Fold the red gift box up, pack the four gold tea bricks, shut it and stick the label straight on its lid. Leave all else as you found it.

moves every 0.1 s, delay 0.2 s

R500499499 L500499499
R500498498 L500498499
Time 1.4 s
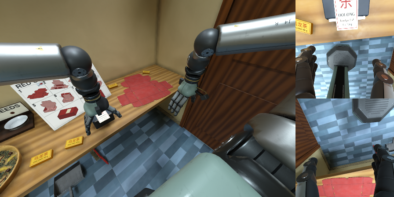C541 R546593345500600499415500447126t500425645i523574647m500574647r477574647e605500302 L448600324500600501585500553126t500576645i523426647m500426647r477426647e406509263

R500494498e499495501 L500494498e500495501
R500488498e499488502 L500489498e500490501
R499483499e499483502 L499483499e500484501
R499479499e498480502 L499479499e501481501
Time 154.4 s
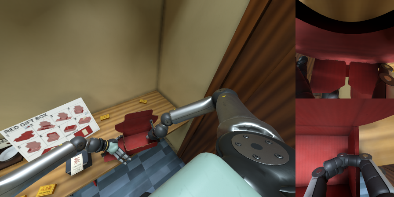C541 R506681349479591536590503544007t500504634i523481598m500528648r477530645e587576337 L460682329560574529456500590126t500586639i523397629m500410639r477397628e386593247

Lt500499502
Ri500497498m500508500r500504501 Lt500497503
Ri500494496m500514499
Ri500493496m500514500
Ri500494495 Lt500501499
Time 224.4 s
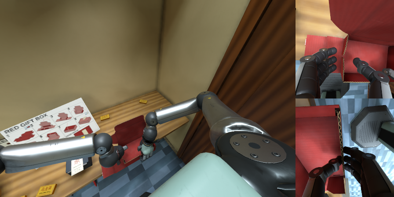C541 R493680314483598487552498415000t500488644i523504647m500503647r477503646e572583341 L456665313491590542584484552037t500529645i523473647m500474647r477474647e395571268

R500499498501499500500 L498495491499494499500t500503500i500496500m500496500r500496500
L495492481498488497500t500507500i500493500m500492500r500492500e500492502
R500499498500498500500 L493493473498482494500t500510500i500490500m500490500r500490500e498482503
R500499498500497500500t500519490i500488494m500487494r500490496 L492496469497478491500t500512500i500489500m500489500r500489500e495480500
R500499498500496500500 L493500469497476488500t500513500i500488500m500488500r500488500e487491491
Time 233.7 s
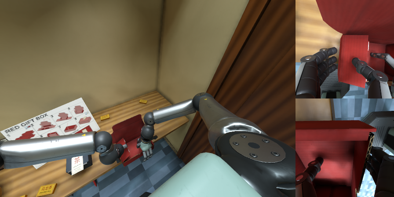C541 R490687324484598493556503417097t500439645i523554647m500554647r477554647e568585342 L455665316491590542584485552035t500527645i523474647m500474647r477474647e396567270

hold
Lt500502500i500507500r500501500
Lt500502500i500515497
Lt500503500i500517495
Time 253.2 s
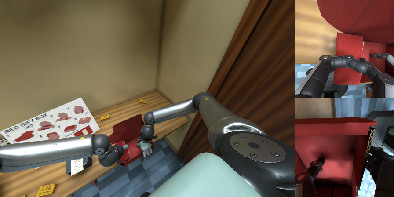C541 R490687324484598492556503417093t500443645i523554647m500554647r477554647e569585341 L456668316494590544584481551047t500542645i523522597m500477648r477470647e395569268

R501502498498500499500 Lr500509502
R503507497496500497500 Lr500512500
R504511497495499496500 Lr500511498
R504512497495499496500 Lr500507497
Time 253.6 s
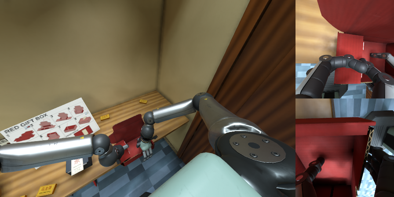C541 R490687324485598491556501417095t500442644i523554647m500554647r477554647e568585342 L455668316494590544584481551047t500542645i523522597m500477648r477477649e394569268

L499502501r500497498
Lr500492498
Rt500504502 Lr500492498
R504511498 Lr500490499
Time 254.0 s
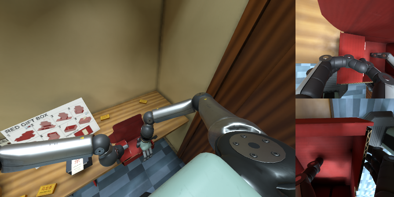C541 R490687324485598491557501418097t500440643i523554647m500554647r477554647e567586342 L455668316494590544584481551047t500542645i523522597m500477648r477481647e394569269

L500500500r500490500
Rt500505503 Lr500493503
Lr500503503
Lm500499500r500508503
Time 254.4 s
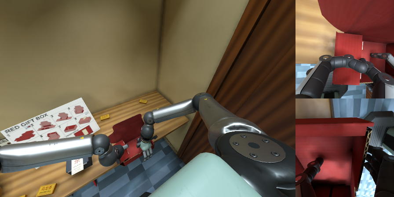C541 R491687324485598491557501418097t500440644i523554647m500554647r477554647e568585342 L455668316494590544584481551048t500542645i523522597m500476648r477467646e394569269

Lt500489500i500497509m500497500r500504499
Li500494512m500498500r500509497
Rt500506503 Li500493512r500505497
Li500492512r500506497
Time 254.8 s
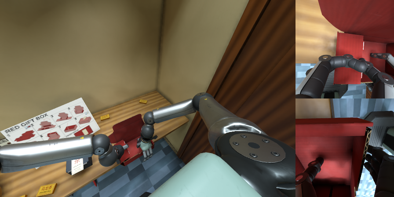C541 R491687324484598491557502418096t500440645i523554647m500554647r477554647e568585342 L455668316494590544584481551045t500538645i523521601m500475648r477472648e394569269

Li500491512r500505497
Rt500506502 Li500490511r500503498
Li500489511r500500499
Li500488510r500496502
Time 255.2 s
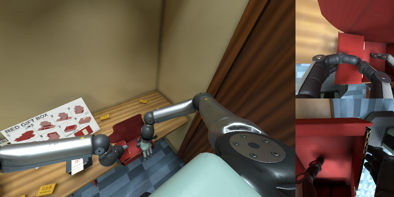C541 R490687324484598492556502418096t500441646i523554647m500554647r477554647e568585342 L455668316494590544584481551039t500532645i523511616m500474648r477477645e394569269

Li500487509r500494503
Rt500505501 Li500487509r500496503
Li500489507r500497503
Li500492506r500500502
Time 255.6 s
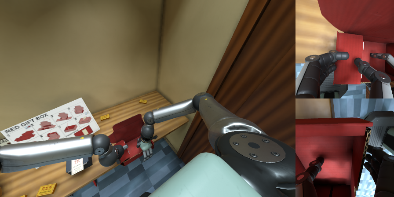C541 R490687324484598492556502417096t500441646i523554647m500554647r477554647e568585342 L455668316494590544584481551039t500531645i523495630m500474648r477472647e394569269

Li500494505r500502501
Li500495505r500505499
L499501501t500497500i500486511m500499499r500504498
L498501502501500499500r500501498
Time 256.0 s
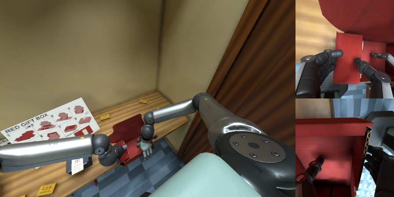C541 R490687324484598492556502417096t500441645i523554647m500554647r477554647e568585342 L455668316494590544584481551039t500531645i523486637m500474648r477472648e394569269

L497501502502501497500i500491506
Rt500505501 L496501500503501496500i500496502
R503512498494500495500 L497501499503500496500
L498502499503500495500
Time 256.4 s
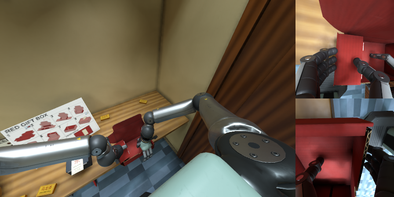C541 R490687324484598492557502418096t500441645i523554647m500554647r477554647e568585342 L454668317496589545584478550037t500529645i523475646m500474647r477473646e392569267

L500503500504500493500
L501504501505500491500
L503506501506500490500r500499501
L505507503506500491500
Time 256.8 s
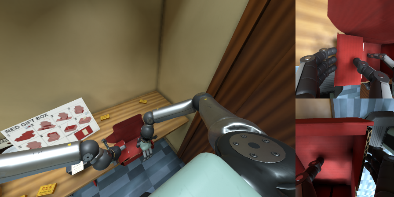C541 R490687324485598492556502417096t500441645i523554647m500554647r477554647e568586342 L454669317505586550581467549037t500528645i523473646m500473647r477474645e384571259

L506505504505500493500r500500501
L505505504r500501501
L504506502499501501500
L503506501496500506500r500503500
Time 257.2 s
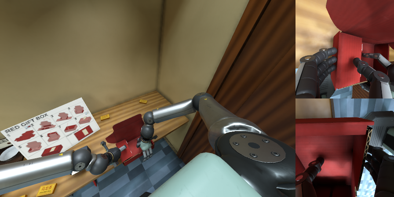C541 R491687324485598492556502417095t500441645i523554647m500554647r477554647e568585342 L456671318513582556577457547037t500528645i523473646m500473647r477472647e381574254

L502506501494500510500
Rt500504502 L501507502493500512500
L501507501492500513500
L501507501492499513500
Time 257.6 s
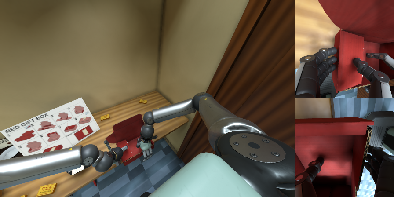C541 R490687324485598492556502417095t500441645i523554647m500554647r477554647e568585342 L457674318505586550581467548037t500528645i523473646m500473647r477473647e386575259

L501507501493499512500
L500508500493500511500
L499509500494500510500r500500499
Rt500505502 L499509500495499509500
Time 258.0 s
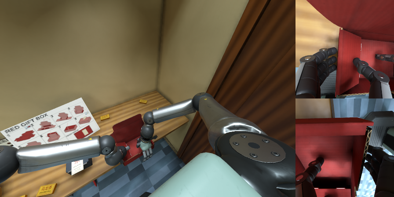C541 R490687324485598492556502417096t500441645i523554647m500554647r477554647e568585342 L457677318487591540585490551037t500528645i523473646m500473647r477474647e401576272

L498508499497499506500t500500501r500499500
L499505499499500503500
hold
hold
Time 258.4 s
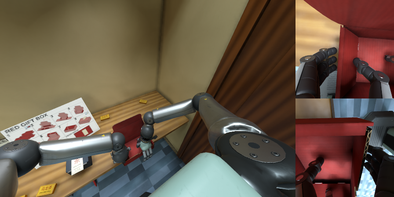C541 R490687324485598492556502417096t500441645i523554647m500554647r477554647e567585342 L456680318479591535586500552037t500529645i523473646m500473647r477473647e408578275

L499500500t500499500
L499500500499500500500i500501500m500502500r500502500
L498501500497500500500i500505500m500506500r500505500
L497502499496500500500r500505500
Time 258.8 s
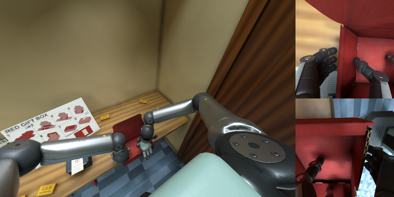C541 R490687324485598492556502417096t500441645i523554647m500554647r477554647e568585342 L456680318479591535586500552037t500529645i523473646m500474647r477473647e409578275

L497502499495500500500i500505500m500506500r500505500
L497502499495499501500i500505500m500506500r500505500
L497502499495499501500i500505500m500506500r500505500
R504512497 L497502499496500500500i500505500m500506500r500505500
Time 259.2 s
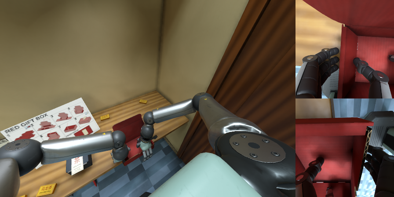C541 R490687324485598492556502417096t500441645i523554647m500554647r477554647e568585342 L455681317478593529585504552031t500529646i523479646m500480647r477479647e409578276

L497502499496500500500i500505500m500506500r500505500
L497502499496500501500i500505500m500506499r500505500
Rt500505502 L498502499496500501500i500505500m500506499r500505500
L498502499497500500500i500505500m500506500r500505500
